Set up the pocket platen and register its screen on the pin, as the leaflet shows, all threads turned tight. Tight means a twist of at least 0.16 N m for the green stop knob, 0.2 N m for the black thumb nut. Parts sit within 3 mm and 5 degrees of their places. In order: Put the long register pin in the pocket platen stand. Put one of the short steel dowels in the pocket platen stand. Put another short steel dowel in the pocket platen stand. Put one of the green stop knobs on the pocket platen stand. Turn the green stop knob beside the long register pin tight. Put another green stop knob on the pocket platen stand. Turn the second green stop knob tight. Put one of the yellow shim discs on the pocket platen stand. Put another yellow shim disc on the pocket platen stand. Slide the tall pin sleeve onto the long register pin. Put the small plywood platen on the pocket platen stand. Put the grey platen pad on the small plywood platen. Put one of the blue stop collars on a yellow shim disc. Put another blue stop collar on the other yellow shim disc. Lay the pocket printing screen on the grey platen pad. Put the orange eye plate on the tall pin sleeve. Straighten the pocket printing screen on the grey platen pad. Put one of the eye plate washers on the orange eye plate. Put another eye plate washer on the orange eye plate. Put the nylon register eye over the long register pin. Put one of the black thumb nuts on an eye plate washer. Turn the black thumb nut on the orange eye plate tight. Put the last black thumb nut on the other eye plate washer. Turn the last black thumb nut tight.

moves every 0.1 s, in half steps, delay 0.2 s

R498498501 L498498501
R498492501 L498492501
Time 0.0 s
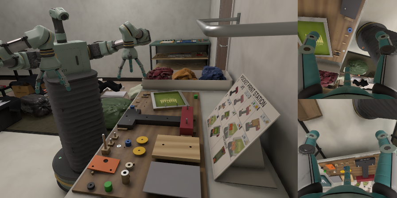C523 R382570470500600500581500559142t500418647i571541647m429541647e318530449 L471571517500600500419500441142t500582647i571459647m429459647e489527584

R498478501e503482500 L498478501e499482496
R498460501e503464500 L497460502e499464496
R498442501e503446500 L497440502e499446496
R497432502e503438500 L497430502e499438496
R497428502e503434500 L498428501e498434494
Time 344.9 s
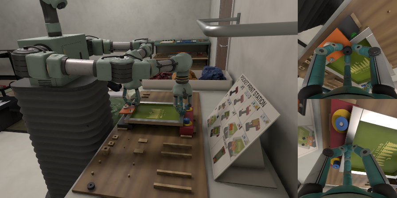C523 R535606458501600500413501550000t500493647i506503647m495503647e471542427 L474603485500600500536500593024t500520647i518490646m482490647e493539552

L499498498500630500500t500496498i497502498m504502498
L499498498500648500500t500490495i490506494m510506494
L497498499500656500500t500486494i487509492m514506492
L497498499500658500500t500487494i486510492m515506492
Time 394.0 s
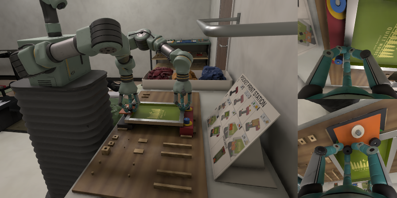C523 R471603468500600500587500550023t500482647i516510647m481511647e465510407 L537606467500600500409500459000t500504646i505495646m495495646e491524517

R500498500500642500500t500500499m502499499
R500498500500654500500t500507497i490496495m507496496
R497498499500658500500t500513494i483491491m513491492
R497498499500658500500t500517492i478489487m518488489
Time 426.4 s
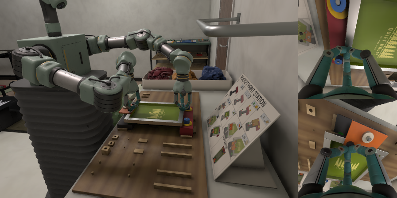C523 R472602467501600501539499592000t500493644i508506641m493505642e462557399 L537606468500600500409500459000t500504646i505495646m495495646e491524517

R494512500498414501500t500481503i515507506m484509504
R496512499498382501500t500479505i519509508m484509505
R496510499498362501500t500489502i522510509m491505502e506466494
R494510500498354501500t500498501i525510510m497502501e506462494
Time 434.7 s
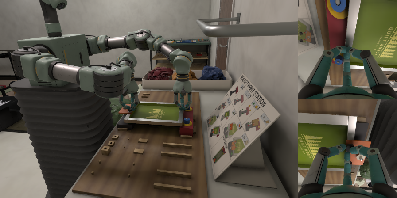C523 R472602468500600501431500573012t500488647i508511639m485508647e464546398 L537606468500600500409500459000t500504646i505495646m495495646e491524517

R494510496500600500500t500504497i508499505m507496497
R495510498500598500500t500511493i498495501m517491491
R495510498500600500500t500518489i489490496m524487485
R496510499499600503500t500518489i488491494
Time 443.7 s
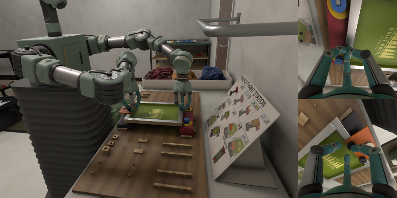C523 R473602468501600501465500594028t500475647i512512641m479512647e464548399 L537606468500600500409500459000t500504646i505495646m495495646e491524517

R494512496498498501500t500505500i513503506m504498500
R494512496498522501500t500505500m504497500
R495512498498546501500t500505500m504497500
R495510498498564501500t500505500m505497500
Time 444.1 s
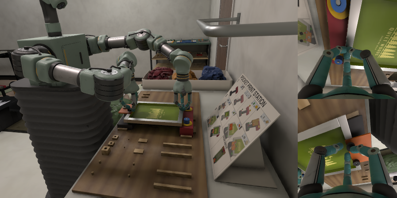C523 R472602468500600501453499588019t500481647i510511640m484510647e464547399 L537606468500600500409500459000t500504646i505495646m495495646e491524517

R495510498498574501500t500505500m505497500
R497510499500578500500t500505500m505497500
R497512499500578500500t500505500m505497500
R496512499500578500500t500503500m503498499
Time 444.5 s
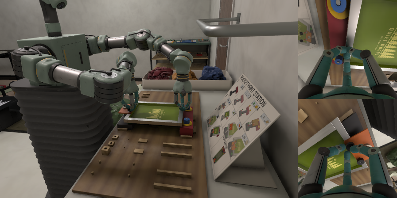C523 R472602468500600500483500599011t500487647i512510640m489506647e463551399 L537606468500600500409500459000t500504646i505495646m495495646e491524517

R496512499498578501500t500507496i500500503m509495494
R496512501498580501500t500514491i492495498m518490487
R496512501498576501500t500519487i485492493m522488482
R494512502498556501500t500515491i488495496m514492490
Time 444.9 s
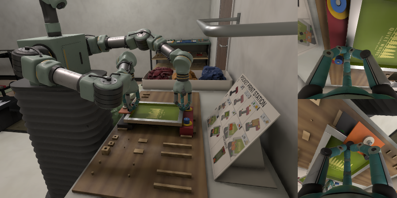C523 R472602467500600501524499597006t500490647i514507640m494503645e462555399 L537606467500600500409500459000t500504646i505495646m495495646e491524517

Rt500508496i498500501m509495494
Rt500503499i504503504m504498498
Rt500500501i507505506m500500501
R492510507501502502500
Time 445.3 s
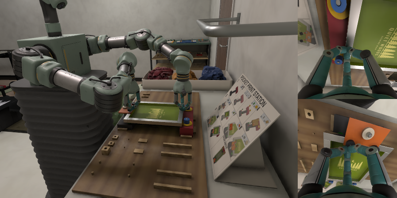C523 R473603467501600500551500586000t500495643i509504639m498501642e462557400 L537606467500600500409500459000t500504646i505495646m495495646e491524517

Rm501500500
R492510507i506504505m503500499
Rm503500499
Rt500496501i508505506m498503501
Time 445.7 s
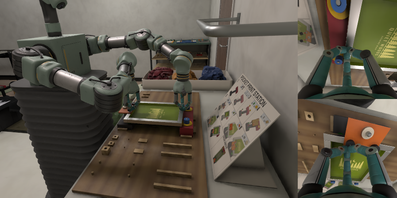C523 R473602467501600500552499585000t500494644i508504639m496501644e462558400 L537606467500600500409500459000t500504646i505495646m495495646e491524517

R492510507501490502500t500487502i512507507m488508503
R492510507500454500500t500481502i514509507m482512503
R493510505498412501500t500481503i516510508m484509502e504486499
R495508504498380501500i520512510e506472494
R496508501498362501500t500497500i524514511
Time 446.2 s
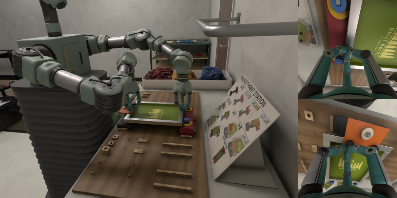C523 R472603467500600501543499590016t500479646i507504638m484509646e462556400 L537606467500600500409500459000t500504646i505495646m495495646e491524517

R496508501498354501500i526515511
R496510499498352501500i529516511
R494510500499350503500i531516511
R493512498499358503500t500504500i517508510m504498500
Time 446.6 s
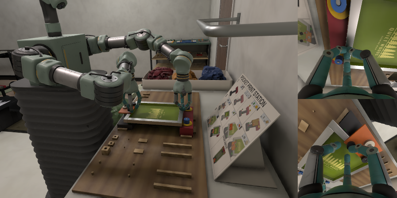C523 R473602468501600500474500596028t500473647i510508640m477513647e464549399 L537606468500600500409500459000t500504646i505495646m495495646e491524517

R492514496499396503500t500505500i509502507m505498500
Rt500505500i507500506m505498500
R496514495t500505500i507499506m505497500
R499514496500498500500t500505500i507499506m505497500
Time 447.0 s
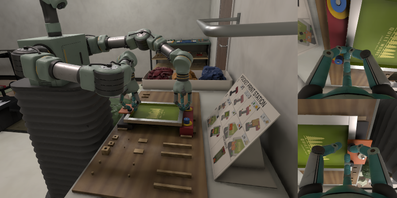C523 R472602468500600500419500558023t500477646i509510641m481511647e465542399 L537606468500600500409500459000t500504646i505495646m495495646e491524517

R501512497500528500500t500505500i507499506m505497500
R501512497500558500500t500505500m501500499
R501514497500580500500t500505500i507499506
R501514497499592498500t500505500
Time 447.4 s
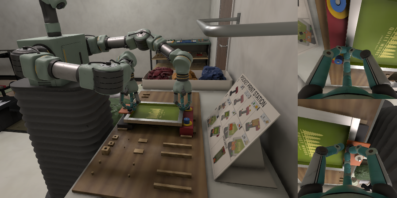C523 R472602468500600500419499559015t500483647i507509641m484509648e465543398 L537606468500600500409500459000t500504646i505495646m495495646e491524517

R501514497499598498500t500505500i506500506
R501514497499600498500t500505500
R501514497500600500500t500505500i510503505
R501514497500598500500t500504498i504501503m505497498
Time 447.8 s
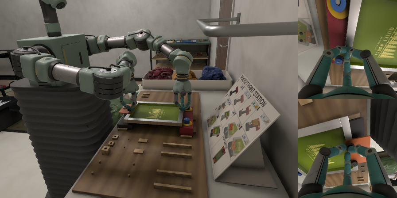C523 R472602468500600500455500589009t500489647i507506641m484509646e464548399 L537606468500600500409500459000t500504646i505495646m495495646e491524517

R499514498500598500500t500504497i502500502m507496497
R498514501500598500500t500505496i500500502m507496497
R498514501500600500500t500505498
R498512501500596500500t500505498
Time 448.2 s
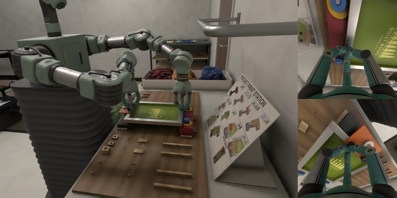C523 R472602467500600500506500600004t500491646i508504641m489507644e463554399 L537606468500600500409500459000t500504646i505495646m495495646e491524517

R498512501498570501500
R497512503498542501500
Rt500505497i499501502m502499499
Rt500506497i498501502m503498499
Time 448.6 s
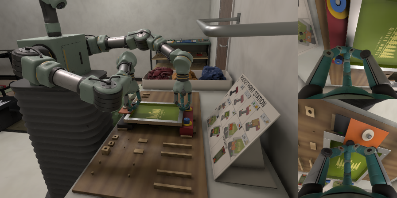C523 R473602467500600500549500587001t500492646i508503641m492505643e462557400 L537606468500600500409500459000t500504646i505495646m495495646e491524517

Rt500507496i497500501m503498498
Rt500508496i497500501m504498498
Rt500509496i496499500m504497497
R495508504t500509495i495499499m505497497
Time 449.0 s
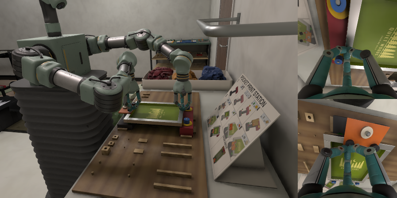C523 R473602467500600500554500584000t500493645i506502640m493504642e462558400 L537606468500600500409500459000t500504646i505495646m495495646e491524517

R497502503t500510495i494498499m506496497
R497496503t500511494i494498498m507496496
R497490503i493497497m508495495
R497486503t500512493i492496496m509495494
R496482501502496499500i491496496
R496484501502480499500t500504496i498499499m503498497
R495488504500456500500t500490500i509506503m491505502
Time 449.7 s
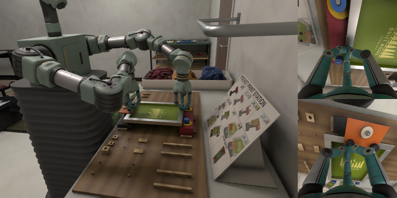C523 R473601467500600500554500584000t500494645i506503641m494504642e462557400 L537606468500600500409500459000t500504646i505495646m495495646e491524517

R493494505500418500500t500483501i518511505m483509504
R491496505500384500500t500480502m483509504
R489496506500360500500i511507503
R489496506500348500500t500494501m495503501e508452499
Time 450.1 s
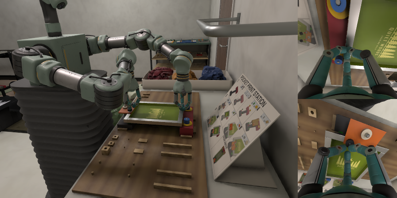C523 R472599467500600500530500595022t500481645i517510645m483510645e463552399 L537606468500600500409500459000t500504646i505495646m495495646e491524517

R489496506500342500500
R489496506500346500500
R489496506500368500500
R491496505500398500500
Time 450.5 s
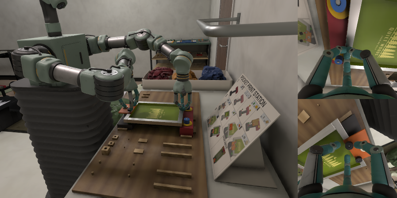C523 R471599468500600500453500588040t500472647i524514647m476514647e465544399 L537606468500600500409500459000t500504646i505495646m495495646e491524517

R495496504500436500500
hold
hold
hold
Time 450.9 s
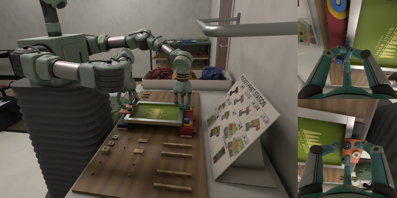C523 R470599469500600500414500552040t500472647i524514647m476514647e465540399 L537606468500600500409500459000t500504646i505495646m495495646e491524517

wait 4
R498500501
hold
hold
R498506501
R498512501
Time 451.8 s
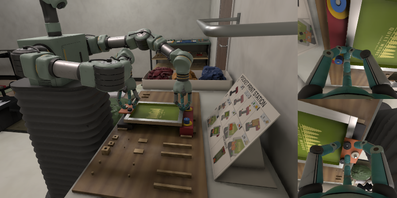C523 R470599469500600500413500549040t500472647i524514647m476514647e465540399 L537606468500600500409500459000t500504646i505495646m495495646e491524517

R498520501
R498524501
R498522501
R500518500t500505500i497498500m504498500
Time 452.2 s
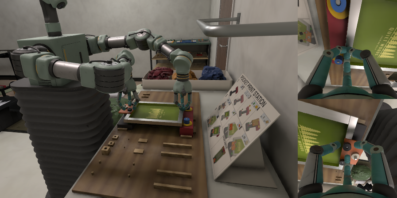C523 R470602469500600500413500549040t500472647i524514647m476514647e465542399 L537606468500600500409500459000t500504646i505495646m495495646e491524517

R500510500500498500500i496497500
Rt500506500i496497500m504497500
Rt500506500i496497500m504497500
R498498501500500500500t500505500i495498500m504497500
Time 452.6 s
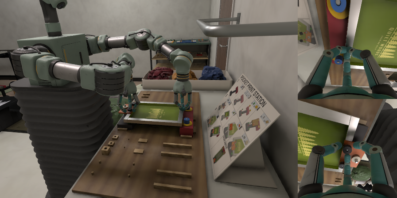C523 R470604469500600500413500548031t500477647i521512647m479512647e465543399 L537606468500600500409500459000t500504646i505495646m495495646e491524517

Rt500506500i495498500m505498500
R498498501t500501500i495498500m505498500
Ri495497500m505498500
Rt500503499i498499499m502499499
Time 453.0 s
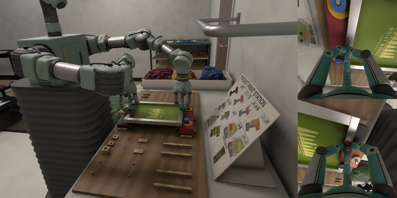C523 R470604469500600500413500548021t500481648i516510647m484509647e465543399 L537606468500600500409500459000t500504646i505495646m495495646e491524517

R497500499t500512495i490494494m510494494
R499500498t500519491i481489488m519489488 L498504501
R501498496t500523488i475485483m525486483 L501504502
R502498493
R502498493t500521489 L503504501
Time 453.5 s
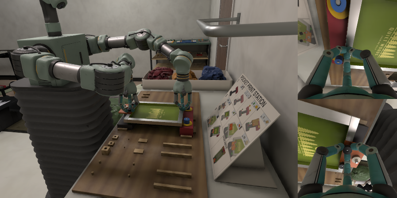C523 R470604469500600500413500548018t500483647i515509646m485508646e465543399 L537606468500600500409500459000t500504646i505495646m495495646e491524517

R502498493t500520489
hold
hold
hold
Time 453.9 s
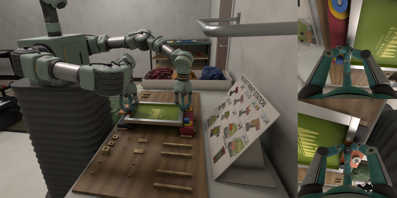C523 R470604468500600500412500548017t500484646i515509646m486508646e464543398 L538606467500600500409500459000t500504646i505495646m495495646e491525516

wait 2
R498498501
R498498501500504500500
R496498501500522500500
R498498501500540500500
R498498501500556500500
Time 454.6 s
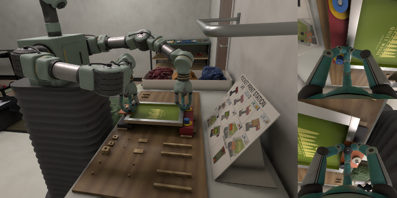C523 R470604468500600500413500549017t500484646i515509646m486508646e464543398 L538606467500600500409500459000t500504646i505495646m495495646e491525516

R498498501500564500500
R496498501500568500500i474488483m521484484
R496498501500568500500
R498498501500568500500t500514493i478495489m513485490
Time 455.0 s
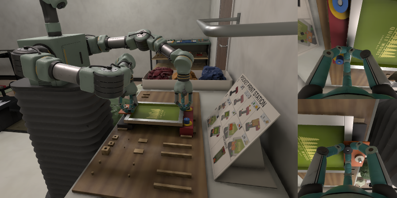C523 R470604468500600500430500571017t500484646i517506646m488511646e464547398 L538606467500600500409500459000t500504646i505495646m495495646e491525516

R496498501500568500500t500516492i475497488m513482490
R496498501500570500500t500518491i471497485m514479488
R498498501500566500500t501519489i469497483m516476484
R498498501500550500500t501519490i470498484m516474484
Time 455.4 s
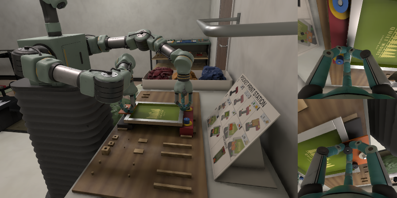C523 R470604468500600500460500591017t500484646i517503646m490514646e463550399 L538606467500600500409500459000t500504646i505495646m495495646e491525516

Rt501519490i469500484m514471484
Rt501518490i469502484m513469484
Rt501518490i469504484m512467483
Rt501519490i470506485m512466483
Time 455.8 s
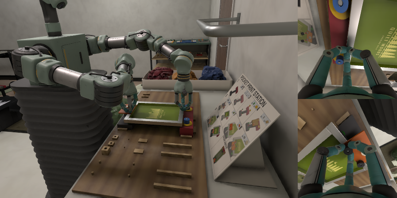C523 R470604468500600500483500599017t500485646i516500645m491517645e463553399 L538606467500600500409500459000t500504646i505495646m495495646e491525516

hold
Rt501519490i473507486m515467482
Rt501515492i485496491m515476486 Lt500481488i477515482m523515482
R504498499500500500500t500505498i496497498m506493497 Lt500483489i479514484m521514484
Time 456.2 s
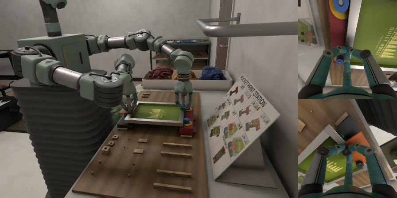C523 R470604468500600500484500599015t500484646i508509644m487514646e463553399 L538606467500600500409500459000t500504646i505495646m495495646e491525516

R504498501500498500500t500499500i502498501m500501500 Lt500484491i480513486m520513486
R503498501500500500500t500499499i503499500m498501500 Lt500485491i481513487m519513487
R499498504t500498500i503500500m497501500 Li482512487m518512487
Rt500497500i504500500m496501500 Lt500485491i482512487m518512487
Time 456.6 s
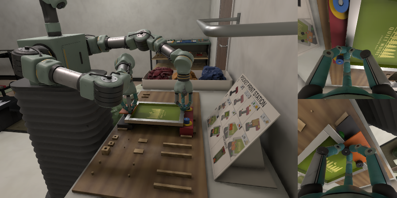C523 R470604468500600500484500599019t500482647i511508645m487516647e463553399 L538606467500600500409500459000t500504646i506495646m495495646e491525516

Rt500502499i502500501m499493499 Lt500486492i483512488m517512488
Rt500506498i496497499m505490497 L494502502
R499498503500498500500t500510496i491495496m510489495 L494500502i483511488m517511488
Rt500507498i494497498m507493497 L494496502
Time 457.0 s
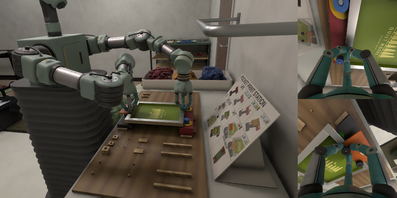C523 R470604468500600500485500599022t500480647i514508645m484513646e463553399 L538606467500600500409500459000t500504646i506495646m494495646e491525516

R498498501500500500500t500508497i495497498m508493497 L496492501
Rt500510496i494497497m509492495 L496490501
Rt500511495i492495496m511491494 L497488503t500486492
Ri493496496m510491494 Li484511489m516511489
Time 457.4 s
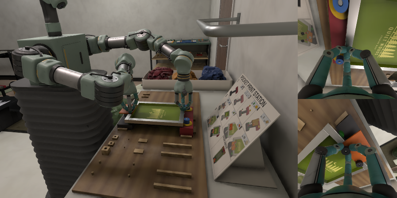C523 R470604468500600500484500599018t500481647i512506645m485512646e463553399 L538606467500600500409500459000t500504647i506495646m494495646e491524516

hold
Rt500510496m509491495
R500498500
hold
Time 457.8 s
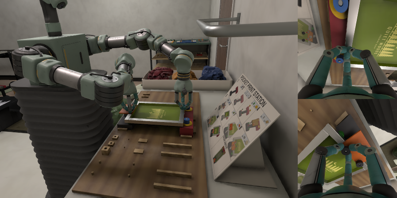C523 R470604468500600500485500599018t500481647i511506645m486512646e463553399 L538605468500600500409500459000t500505647i506495647m494495647e491523516

R501498497 Lt500492496i491507494m509507494
Lt500497498i496503498m504503498
R501498497t500510495i493495496m510490494
Rt500511495i491494495m511488493
Rt500513494i489493494m513487492 Li496503497
Ri489493493
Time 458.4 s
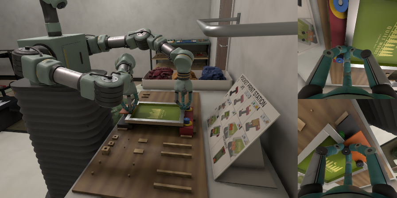C523 R470604468500600500484500599017t500482646i512506645m486513646e463553399 L538604468500600500409500459000t500506647i507495647m493495647e491523516

Rm513487491 Lm504503497
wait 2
Rt500509496i494496497m508490495 Lt500496498
Rt500511495i492495496m510489494
Rt500512495i491494495m511487493 L496496499
Rt500510496i494496497m508489495
hold
